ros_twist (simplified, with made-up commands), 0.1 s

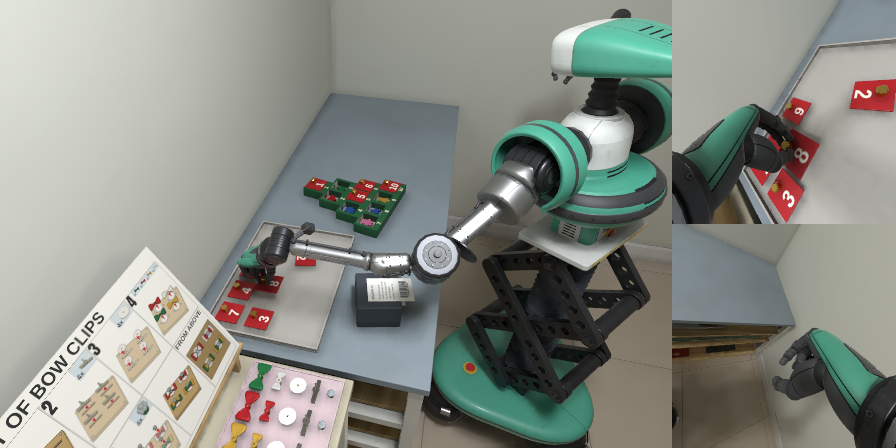R 364 -385 344, 0 0 -100, 100 -1 0, 10, tips 15 29 124, 15 65 126, 6 44 74, -10 40 66, -22 39 59. L 382 733 75, 0 0 -100, -98 -17 0, 9, tips 15 -35 124, 24 -59 125, 6 -59 125, -10 -42 57, -22 -41 52. Base. Camera -377 1042 928, 63 -44 -64, -58 -81 0

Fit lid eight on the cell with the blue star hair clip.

right_twist: {linear: {x: 0.000, y: 0.000, z: 0.000}, angular: {x: 0.00, y: 0.00, z: 0.00}}
right_gripper: {position: 0.011}
right_thumb: {thumb_x: 0.000, thumb_y: 0.000, thumb_z: 0.000}
right_index: {index_x: 0.000, index_y: 0.000, index_z: 0.000}
right_middle: {middle_x: 0.000, middle_y: 0.000, middle_z: 0.000}
right_ring: {ring_x: 0.000, ring_y: 0.000, ring_z: 0.000}
right_little: {little_x: 0.000, little_y: 0.000, little_z: 0.000}
left_twist: {linear: {x: 0.044, y: -0.188, z: 0.082}, angular: {x: -0.05, y: 0.04, z: -0.13}}
left_gripper: {position: 0.000}
left_thumb: {thumb_x: 0.000, thumb_y: 0.000, thumb_z: 0.000}
left_index: {index_x: 0.000, index_y: 0.000, index_z: 0.000}
left_middle: {middle_x: 0.000, middle_y: 0.000, middle_z: 0.000}
left_ring: {ring_x: -0.010, ring_y: -0.008, ring_z: -0.004}
left_little: {little_x: 0.000, little_y: 0.000, little_z: 0.000}
cmd_vel: {linear: {x: 0.000, y: 0.000}, angular: {z: 0.00}}
